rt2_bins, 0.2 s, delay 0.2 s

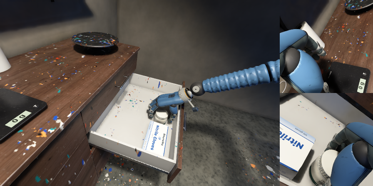R 652 -336 577, 0 0 -100, 71 71 0, 104, tips 26 11 198, 37 140 200, 7 140 199, -22 138 193. L 619 369 1115, 0 0 -100, -100 0 0, 154, tips 27 17 196, 37 -167 198, 7 -168 200, -22 -169 194. Camera 247 130 1235, 66 -42 -62, -46 -88 11

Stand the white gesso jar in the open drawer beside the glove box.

0 128 128 140 128 128 128 79 128 128 128 128 128 128 128 128 128 128 128 128 128 128 128 128 128 128 0 128 128 128 128 128 128 128 128 128 128 128 128
